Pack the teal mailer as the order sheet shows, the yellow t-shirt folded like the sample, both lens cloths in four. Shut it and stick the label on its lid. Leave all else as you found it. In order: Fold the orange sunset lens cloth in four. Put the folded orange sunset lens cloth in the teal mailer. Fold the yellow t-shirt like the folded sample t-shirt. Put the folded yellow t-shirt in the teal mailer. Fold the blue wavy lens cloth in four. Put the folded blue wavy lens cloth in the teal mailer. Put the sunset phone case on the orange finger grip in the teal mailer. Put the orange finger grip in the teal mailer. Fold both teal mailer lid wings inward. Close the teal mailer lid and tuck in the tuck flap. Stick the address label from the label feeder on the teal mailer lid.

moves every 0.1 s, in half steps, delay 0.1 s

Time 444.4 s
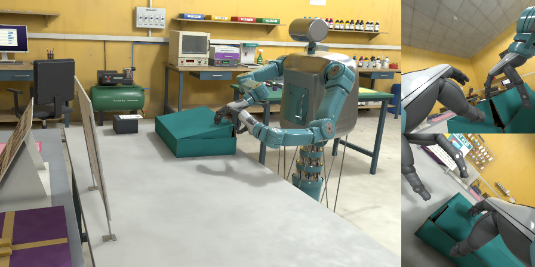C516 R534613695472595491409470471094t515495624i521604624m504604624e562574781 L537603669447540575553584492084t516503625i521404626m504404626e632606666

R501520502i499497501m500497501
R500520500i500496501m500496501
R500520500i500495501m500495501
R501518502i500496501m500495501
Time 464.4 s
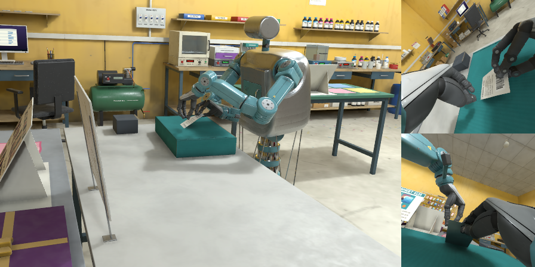C516 R501608722432537437447415507000t516541624i522551626m505555625e518610818 L485607706494600504582507442004t515463625i521444625m504443625e569589671

R507514502 L492512525
R507514502 L494516526500502500500
R506512500498500501500 L496518527
R503508500 L499520524
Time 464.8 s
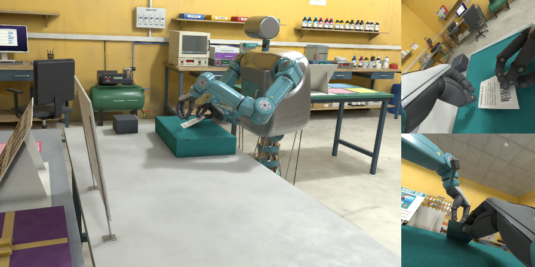C516 R503611722432536437448415507000t516541624i522551626m505555625e520611818 L484610712495600504581507441004t515463625i521444625m504443625e567590673

L501522520501502502500
R500502500 L500522516
L501520510
L501518504
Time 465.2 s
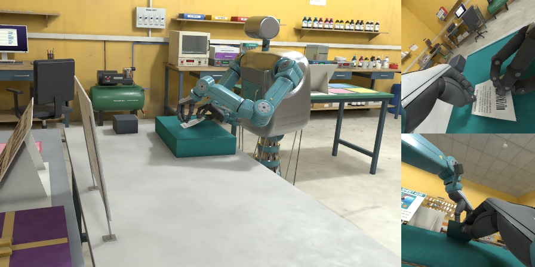C516 R503612722431535437449414507000t516541624i522551626m505555625e520611818 L484614716494600504580507440004t515463625i521444625m504443625e567593675

L501516502
L503516500
L502514499
L500510500
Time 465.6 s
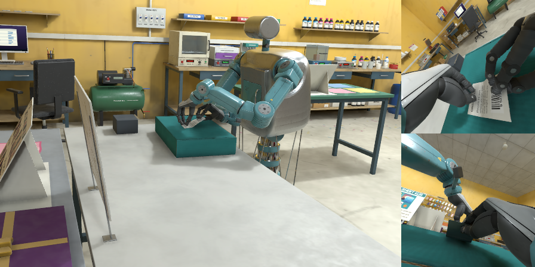C516 R503612722431536437449414507000t516541624i522551626m505555625e520611818 L484618716494600504580507440004t515463625i521444625m504443625e568595676

L500508500
hold
hold
R500498500t501505498i499495498m500499500
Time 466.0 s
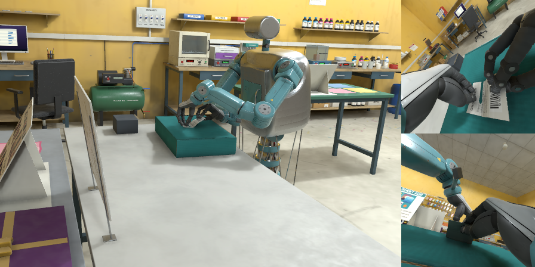C516 R503612723431536437449414507000t516541624i522551626m505555625e520611818 L484618716494600504580508440004t515462624i521444625m504443625e569595676

Rt500499500i500499500m500499500 Lt501501500
R500496500i500501500m500501500
R503496500t500499500i500502500m500502500
Rt500498500i500503500m500503500
